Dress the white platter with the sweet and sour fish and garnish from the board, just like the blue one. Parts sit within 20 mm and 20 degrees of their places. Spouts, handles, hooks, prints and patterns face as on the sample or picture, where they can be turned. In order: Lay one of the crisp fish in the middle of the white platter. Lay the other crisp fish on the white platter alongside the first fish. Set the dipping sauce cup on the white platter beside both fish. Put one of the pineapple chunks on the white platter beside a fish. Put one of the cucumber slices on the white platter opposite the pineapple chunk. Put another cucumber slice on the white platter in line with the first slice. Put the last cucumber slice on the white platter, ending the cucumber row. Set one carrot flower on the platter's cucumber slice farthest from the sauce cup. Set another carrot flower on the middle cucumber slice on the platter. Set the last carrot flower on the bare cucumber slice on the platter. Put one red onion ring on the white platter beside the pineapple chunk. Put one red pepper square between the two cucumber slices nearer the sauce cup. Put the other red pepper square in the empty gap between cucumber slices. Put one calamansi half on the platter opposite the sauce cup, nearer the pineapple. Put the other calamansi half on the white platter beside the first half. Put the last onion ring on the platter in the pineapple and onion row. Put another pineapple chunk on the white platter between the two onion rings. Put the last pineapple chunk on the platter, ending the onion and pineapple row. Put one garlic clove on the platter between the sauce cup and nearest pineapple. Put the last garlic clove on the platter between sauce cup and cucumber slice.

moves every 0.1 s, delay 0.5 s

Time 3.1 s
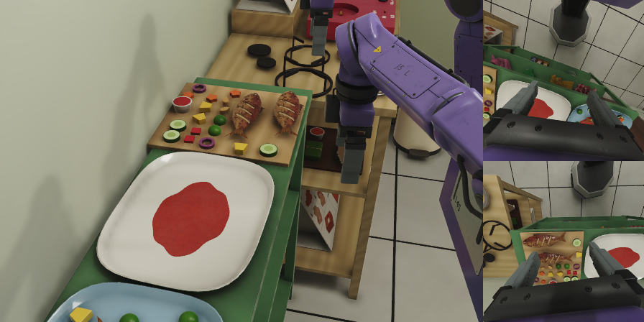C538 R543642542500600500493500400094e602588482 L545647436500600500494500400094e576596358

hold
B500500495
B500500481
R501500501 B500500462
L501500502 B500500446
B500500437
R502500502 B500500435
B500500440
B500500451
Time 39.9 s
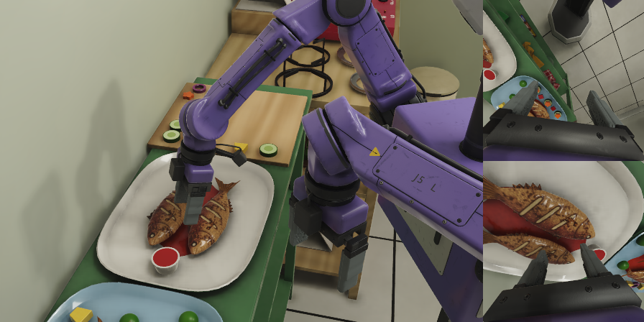C538 R472698465480597489532495405063e547594495 L529651382500600500556500417094e589606325

R526500561502514493500
R526501561503514493500
R525501561503514493500e511496503
R525502560503513494500e506497497
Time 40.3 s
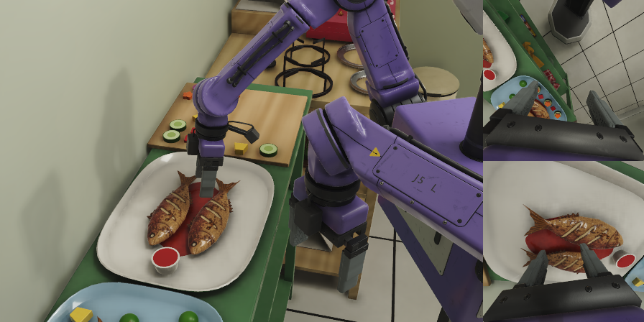C538 R480698484486599492517494402063e551592502 L529651382500600500556500417094e589606325

R523503557503512494500e502498496
R520506550503510496500e497500495
R517508542503507497500e492501492
R512509531502505498500e489501489
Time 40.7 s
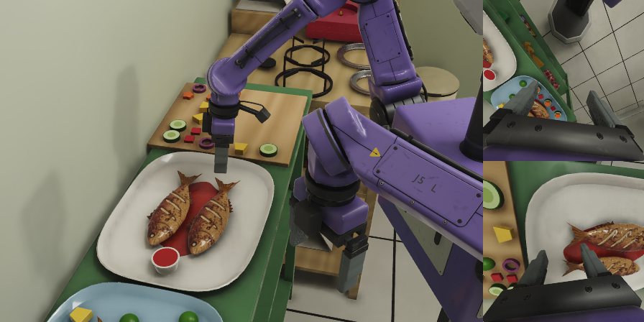C538 R488698505493600495500495400063e557591509 L529651382500600500556500417094e589606325

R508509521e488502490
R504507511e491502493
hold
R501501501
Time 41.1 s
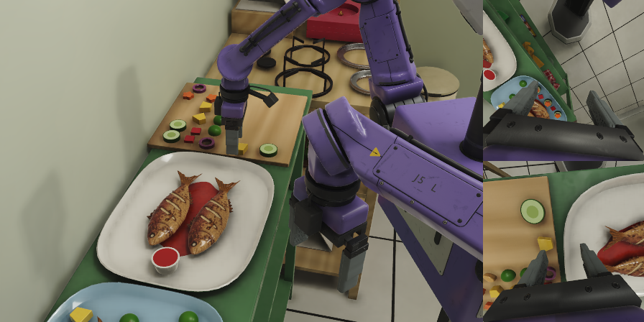C538 R496700526499600499485499401063e558591508 L529651382500600500556500417094e589606325

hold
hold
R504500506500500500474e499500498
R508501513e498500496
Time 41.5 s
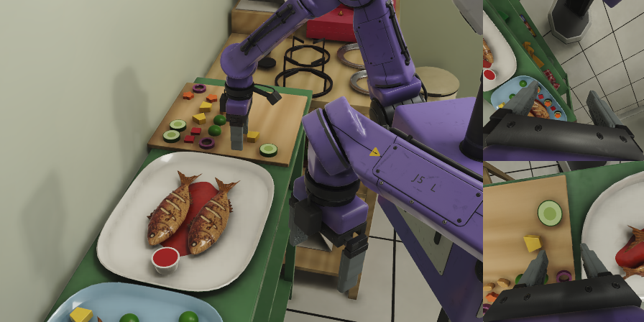C538 R498703531500600500483500401063e555591506 L529651382500600500556500417094e589606325

R516502525500501500500e497500496
R520504532500502500500e495502498
R519509531e491504501
R515516524e487507502
R509518514e485507502
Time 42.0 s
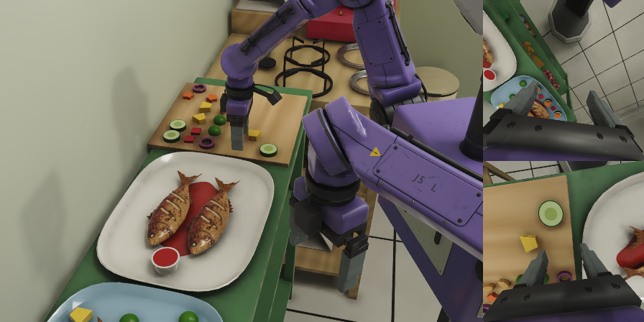C538 R499703531500600500483500401063e555591505 L529651382500600500556500417094e589606325

R504517506e486507501
R501513501
R501513501
hold
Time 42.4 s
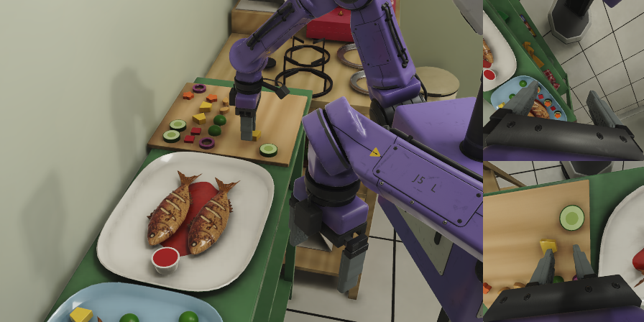C538 R505704541500600499481499402037e554592505 L529651382500600500556500417094e589606325

hold
hold
hold
R500505501
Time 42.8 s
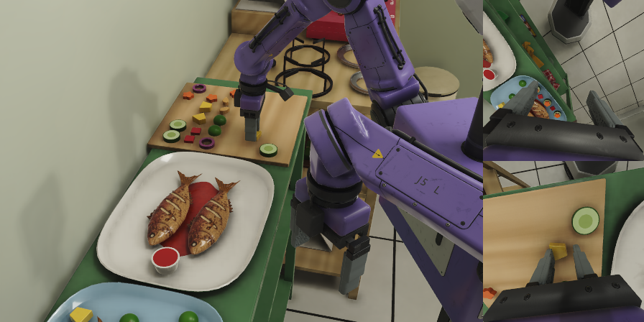C538 R506707544499600501481501402037e550593504 L529651381500600500556500417094e589605325

R500500501497501500500
R500496501
R500493501497501500500
R500493500498500500500
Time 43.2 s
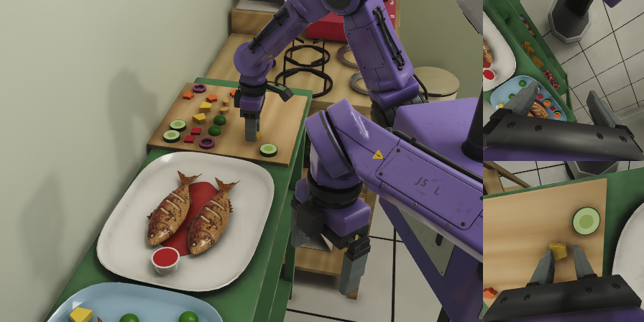C538 R507708544500600502481502402037e549594504 L529651381500600500556500417094e589606325

hold
hold
R500500500
hold
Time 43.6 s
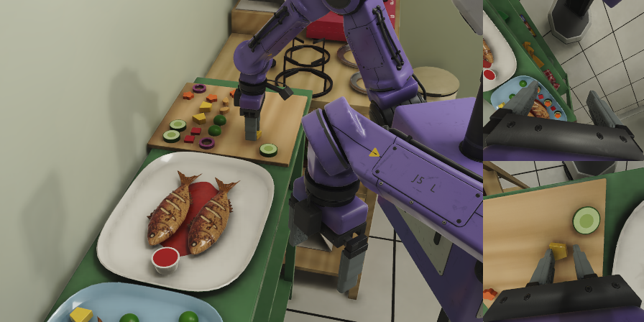C538 R507707545500600500481500402037e550593504 L529651382500600500556500417094e589606325

hold
R500496500
R500492500e500498492
R502491502501499500500e499498489
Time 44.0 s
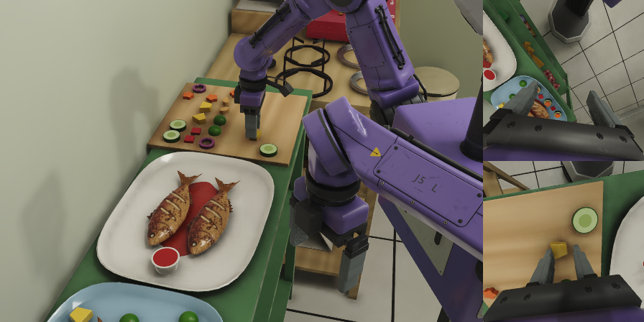C538 R507705545500600498481499402037e551593504 L529651382500600500556500417094e589606325

R503494504e498499490
R503498504501499500500e499500494
hold
hold
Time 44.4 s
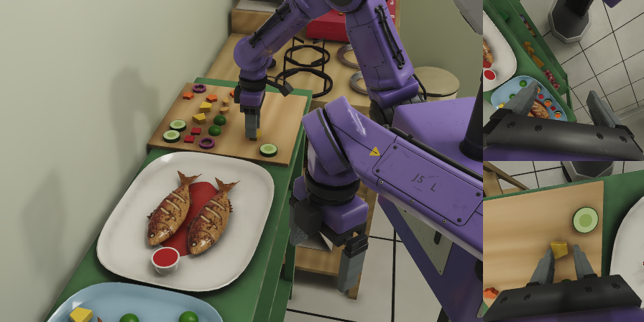C538 R507705545500600498481498402037e551593504 L529651382500600500556500417094e589606325

hold
hold
R500505500
R501510501501499500500
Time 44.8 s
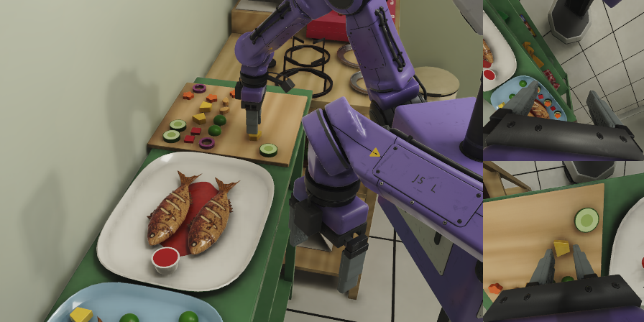C538 R507703546500600499482499402037e551592501 L529651382500600500556500417094e589606325

R501515501
R501517501
R500515501
R500512500
hold
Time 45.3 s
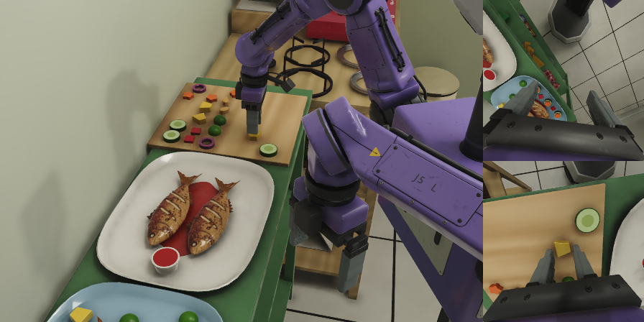C538 R508704546500600500482500402037e550593502 L529651382500600500556500417094e589606325

hold
R500500500
hold
hold
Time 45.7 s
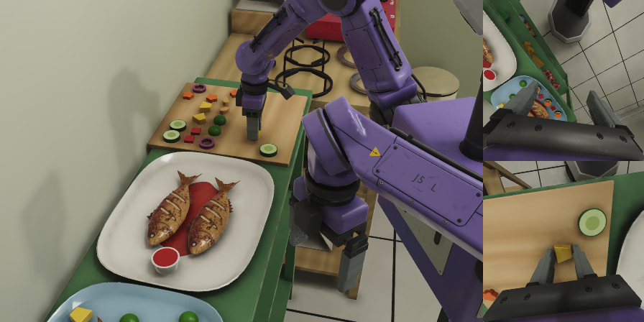C538 R508709547500600500483500402037e548595504 L529651382500600500556500417094e589606325

R500500500500500500497
R500500500500500500496
hold
R500500500500500500497
hold
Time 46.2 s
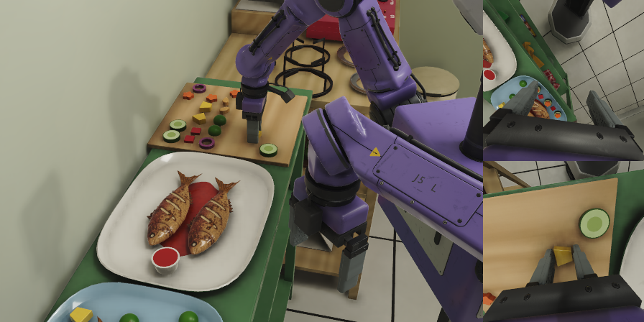C538 R508710547500600500483500402037e547595504 L529651382500600500556500417094e589606325

R500500500500500500497
hold
hold
hold
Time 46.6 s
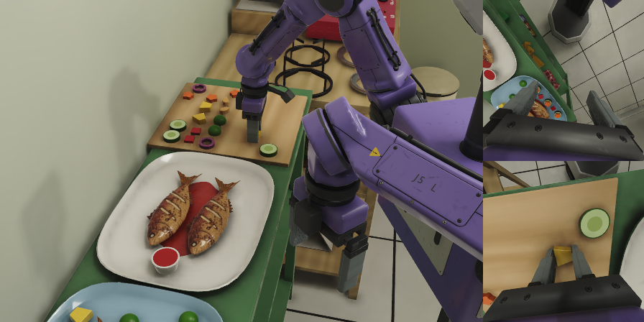C538 R508710547500600500483500402030e547595504 L529651382500600500556500417094e589606325

hold
R500496500
R500489500
R496481497500503500500
R489474491500507500500
R478473484500516500500
R468476477500526500500
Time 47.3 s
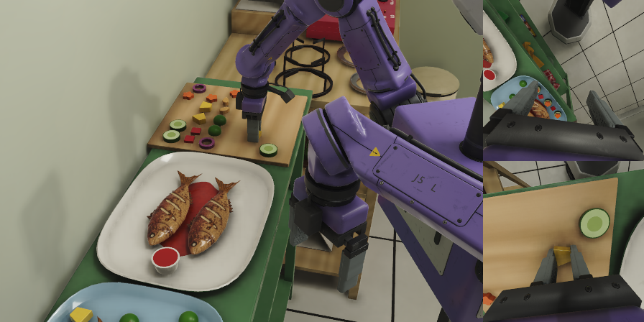C538 R508710547500600500483500402028e548595504 L529651382500600500556500417094e589606325

R460483472499534500500
R456490469499538500500
R455496469499539500500
R455499469500539500500
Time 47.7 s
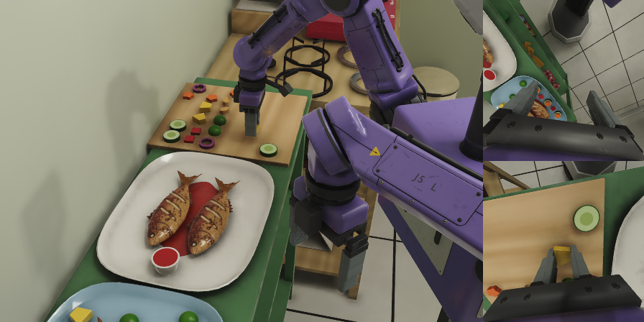C538 R504702544500600500475500403028e549593499 L529651382500600500556500417094e589606325

R455500469500539501500
R455500468500539501500e477521475
R455500468500539501500e478523478
R455500468500540500500e479524481
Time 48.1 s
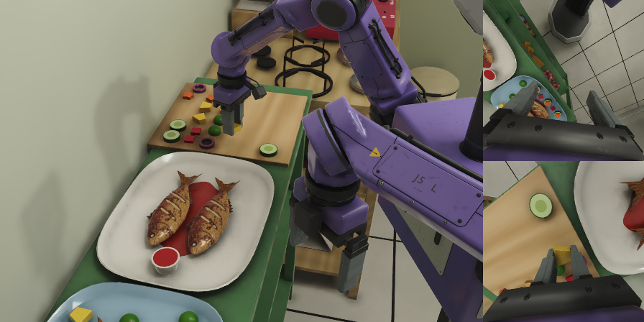C538 R490698534500600500437500423028e543597488 L529651382500600500556500417094e589606325

R455502468500540500500e480524486
R455503468499540501500e480525489
R456508469499536501500
R458514471500531501500
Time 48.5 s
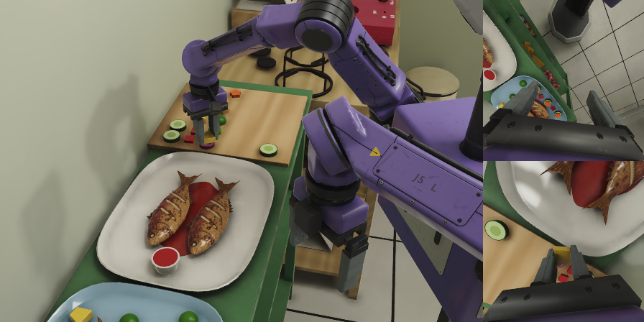C538 R474698522500600500408500460028e535604479 L529651382500600500556500417094e589605325

R466522477500522501500
R480529487500512501500
R492530496
R499526500
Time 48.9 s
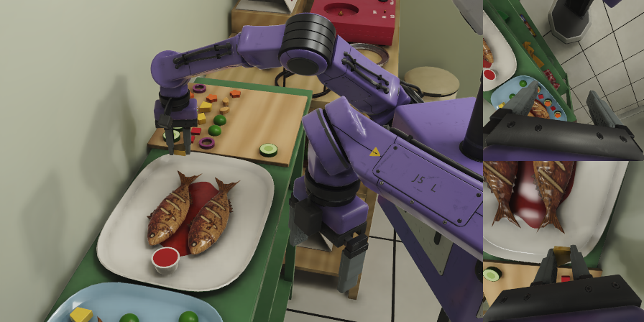C538 R459699511500600500400500506028e528613474 L529651382500600500556500417094e589606325

R501517501
hold
hold
hold
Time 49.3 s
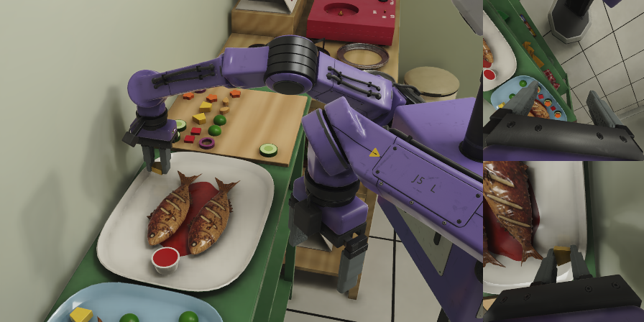C538 R450706505500600500403500525028e523620474 L529651382500600500556500417094e589606325

hold
hold
R500500500500500500508
R500500500
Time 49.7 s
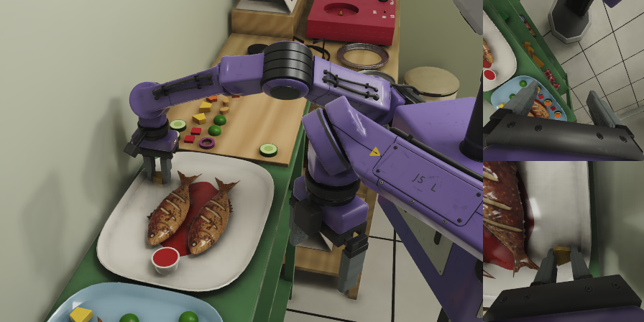C538 R450712505500600500403500526028e521623474 L529651382500600500556500417094e589606325

hold
hold
R500496500
R500489500
R500479502
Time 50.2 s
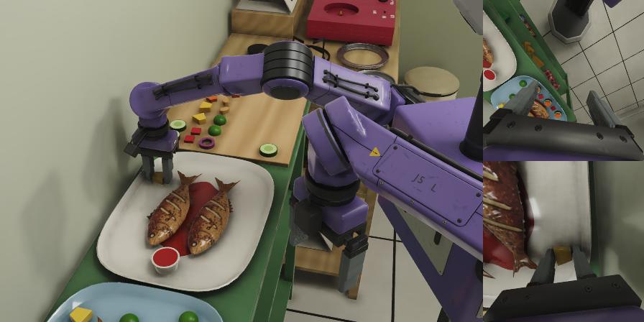C538 R450712505500600500403500526036e521623474 L529651382500600500556500417094e589606325

R501470506e506489501
R503468518
R505473535500500501500
R507483551500500502500
R508491561501499502500
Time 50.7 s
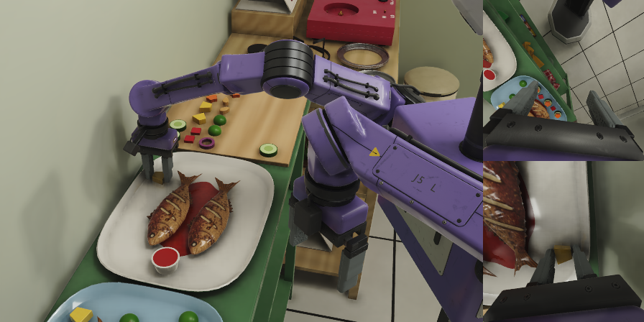C538 R450709505500600500403500526036e521622474 L529651382500600500556500417094e589606325

R508496564501499502500
R508499564501499502500e496502533
R508500562501499503500e495505533
R508503560
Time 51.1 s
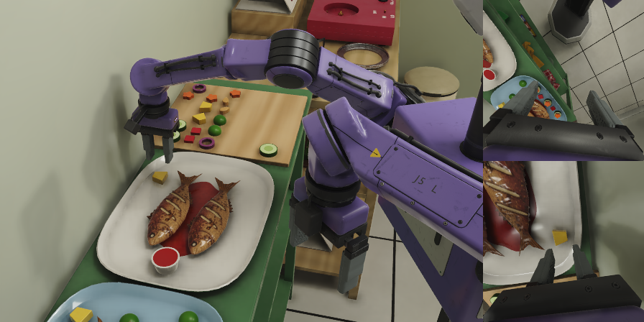C538 R451699515498600500403498526036e523617479 L529651382500600500556500417094e589606325

R507505555501500502500
R507507548501500502500
R505508537
R504509526
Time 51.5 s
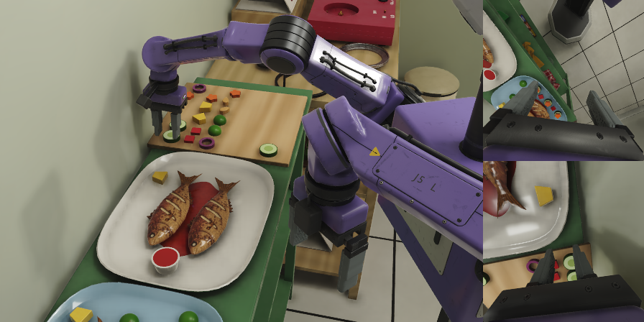C538 R454698537496600501403496524036e521617491 L529651382500600500556500417094e589606325

R502508515
hold
R500502502
R500500500
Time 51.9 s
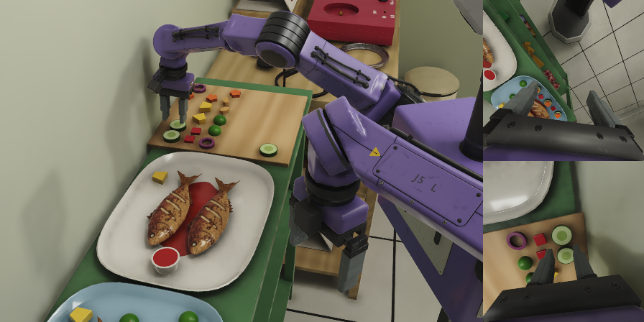C538 R456701555494600501403494524036e520620502 L529651382500600500556500417094e589606325

hold
hold
R500500500500500500517
hold
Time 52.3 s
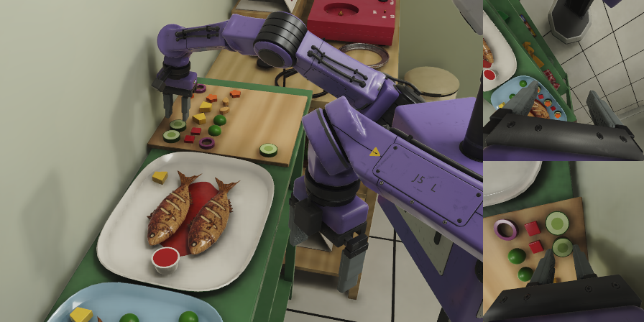C538 R456703559493600501403493524036e520622505 L529651382500600500556500417094e589606325

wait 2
R500504499
R500512499
R500518499
R500520500
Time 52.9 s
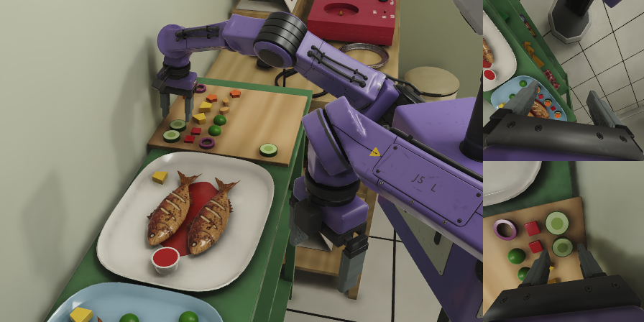C538 R456703559493600501403493524053e520622505 L529651382500600500556500417094e589606325

R500515500
R500508500
hold
hold
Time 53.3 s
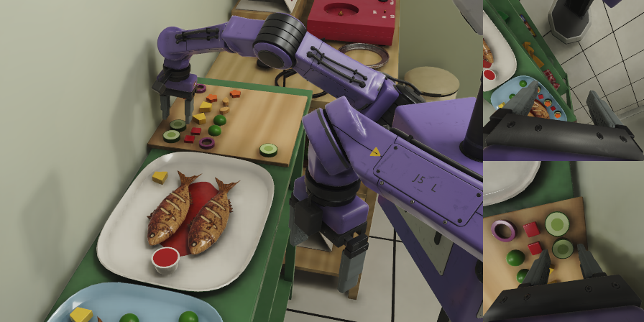C538 R456706559493600501403493524053e519624505 L529651382500600500556500417094e589606325

hold
hold
R500500500500500500497
hold
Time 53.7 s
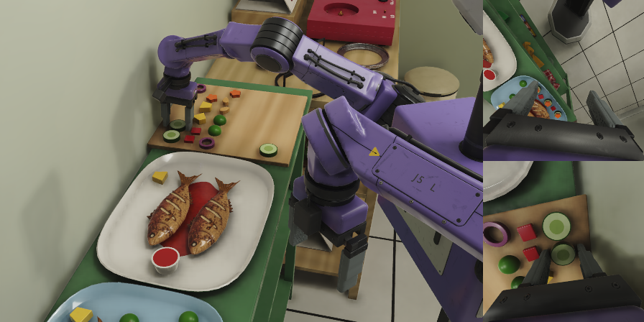C538 R456710559493600501403493524053e518625505 L529651382500600500556500417094e589606325

R500500500500500500497
hold
R500500500500500500497
hold
R500500500500500500497
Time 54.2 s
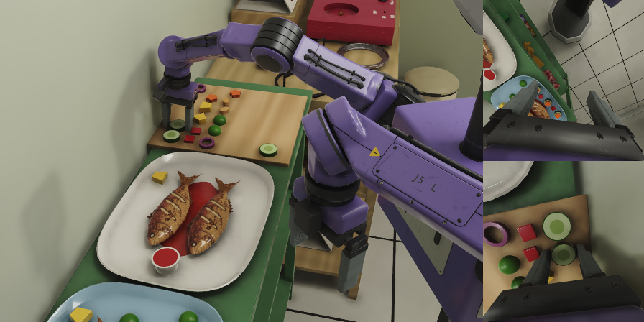C538 R456710559493600501403493524050e518625505 L529651382500600500556500417094e589606325

hold
hold
hold
hold
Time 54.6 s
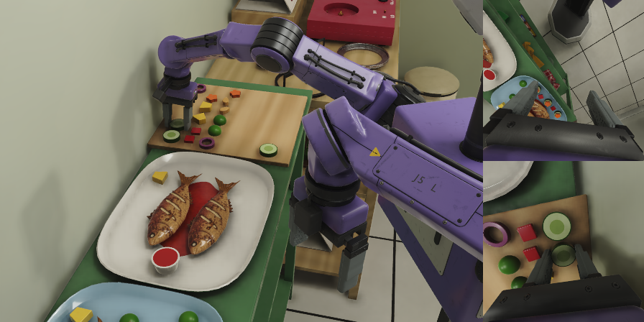C538 R456710559493600501403493524044e518625505 L529651382500600500556500417094e589606325

hold
R500496500
R500489500
R503480496500498500500
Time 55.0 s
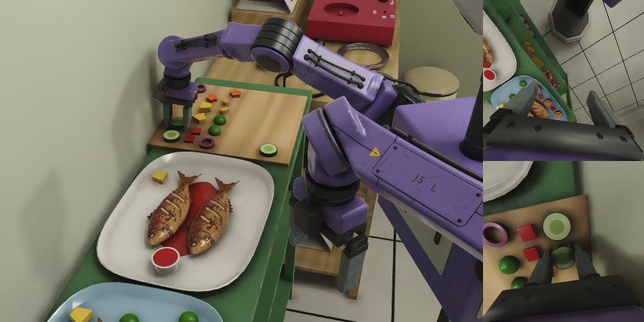C538 R456710559493600501403493524042e518625505 L529651382500600500556500417094e589606325

R509472488500496500500e509479484
R518471475501489500500
R527475461501478499500
R534483451500469499500
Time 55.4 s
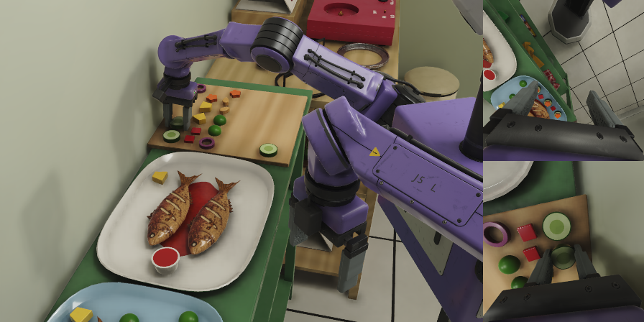C538 R456709559493600501403493524042e518625505 L529651382500600500556500417094e589606325

R539491446500464498500
R540496445500462498500
R540499445500461498500e533472466
R540500444499461499500e535475469
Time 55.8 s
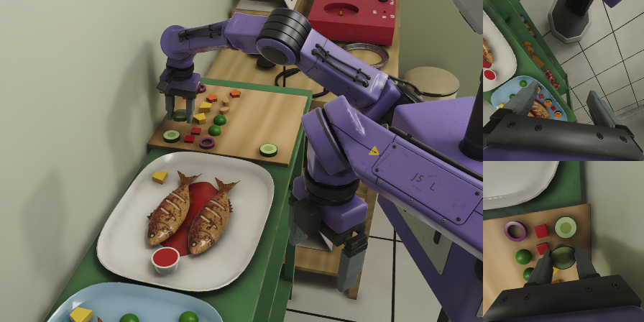C538 R461700552493600501401493512042e523615498 L529651382500600500556500417094e589605325

R540500444499461499500
R541500443499461499500
R541500444499461499500
R541502444499461499500
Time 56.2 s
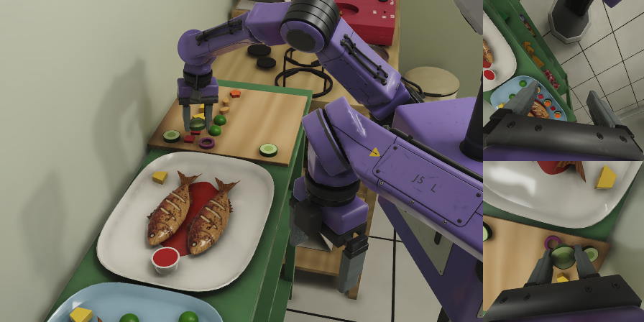C538 R473697535494600499404494474042e531605488 L529651382500600500556500417094e589605325

R540503445499461500500
R538508446499465500500e539489486
R536514449499471500500
R529522460499480500500e516495502
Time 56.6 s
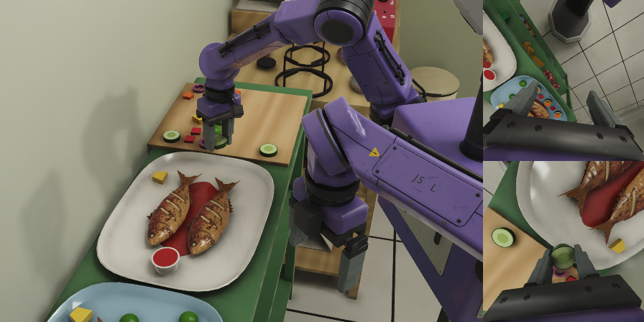C538 R489697514496600496430494429042e548595476 L529651382500600500556500417094e589606325

R517530476e496498512
R507531490e482501515
R501527498499499499500e478504511
R500518500e484504507
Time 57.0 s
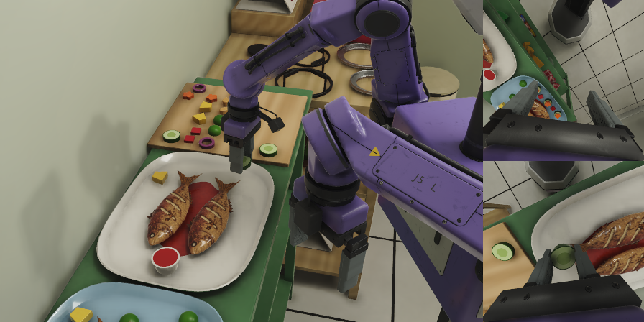C538 R501699498497600495461494408042e560591472 L529651382500600500556500417094e589606325

R500509500e492503503
Re497501501
hold
hold
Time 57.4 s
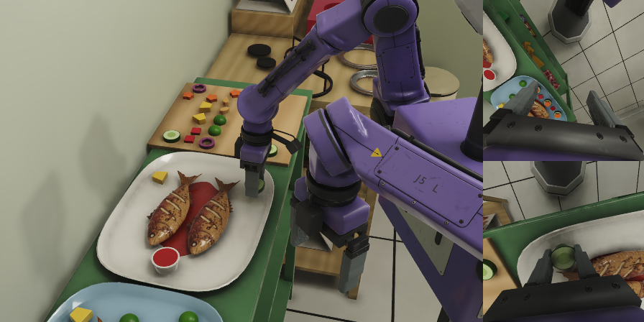C538 R507710490498600494474494404042e559591475 L529651382500600500556500417094e589606325

hold
R500500500500500500510
hold
hold
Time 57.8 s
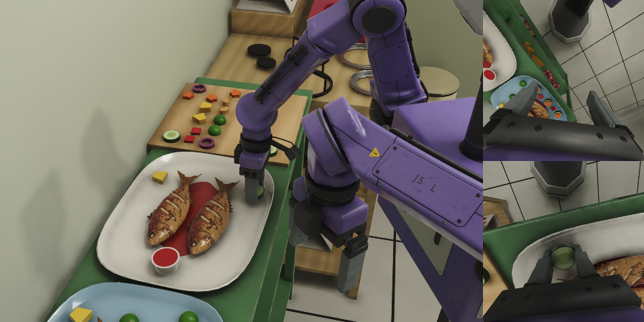C538 R507712490498600494474493404042e557591475 L529651382500600500556500417094e589606325

hold
R500496500
R499490500
R500480502
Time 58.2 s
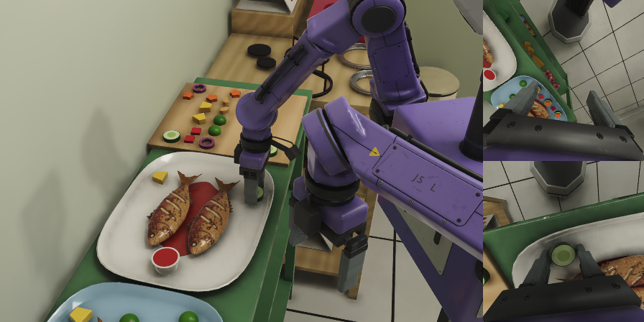C538 R507712490498600494474493404052e557591475 L529651382500600500556500417094e589606325

R501471505
R505468516e524496491
R509473533501499500500e516498492
R513482549502499499500e505499500
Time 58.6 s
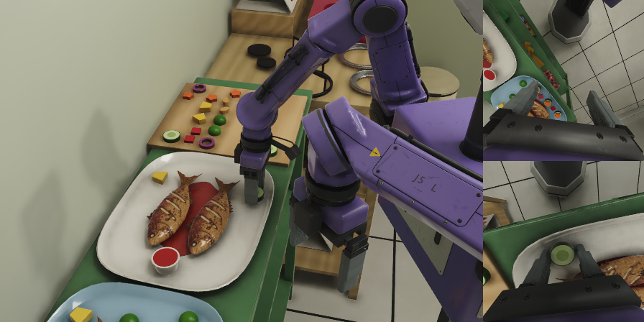C538 R507711490498600494474493404052e557591475 L529651382500600500556500417094e589606325

R514491558503499499500e496498512
R515498561503499499500e491498519
R515502560504499499500e488498523
R514505554504499499500e486500523
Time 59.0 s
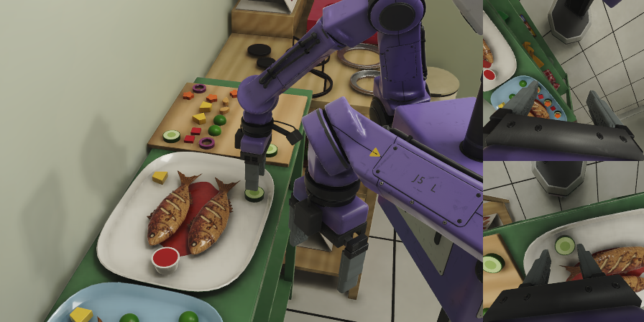C538 R508701495498600494474494404052e566589473 L529651382500600500556500417094e589606325

R512507546e485501520
R509509536503499499500e482504513
R506511525e482505508
R504510515e485505504
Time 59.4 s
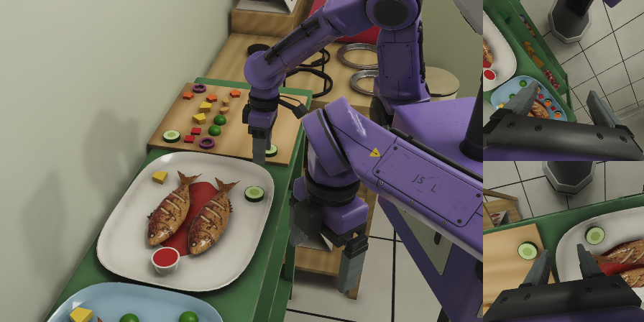C538 R513698515499600497476496403052e564588479 L529651382500600500556500417094e589606325

R502507507
hold
hold
hold
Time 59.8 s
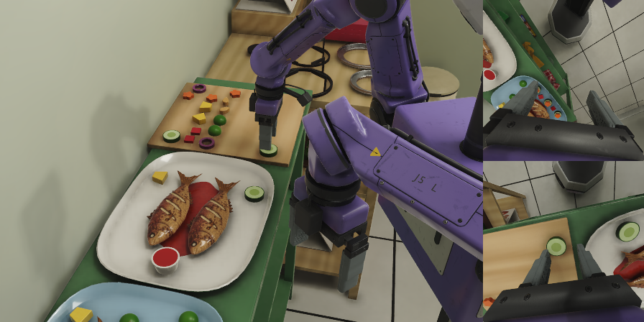C538 R516701528499600499476499403052e560589484 L529651382500600500556500417094e589606325

hold
R500505500
R501510500
R501516500
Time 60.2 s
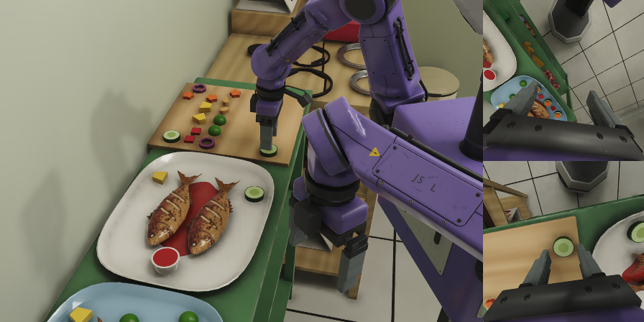C538 R517703531500600500477500403052e557590485 L529651382500600500556500417094e589605325

R501518500
R500516500
R500512500
hold
hold
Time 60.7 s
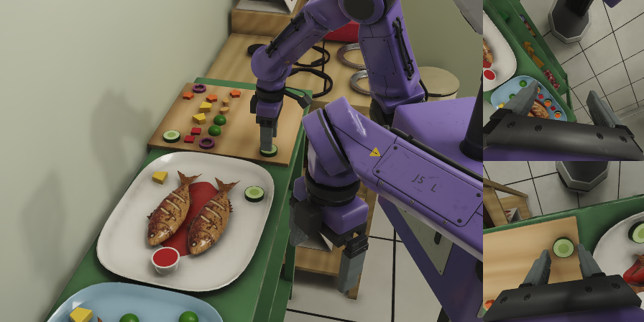C538 R517704531500600500476500403052e556590486 L529651382500600500556500417094e589605325

R500500500
hold
hold
R500500500500500500497
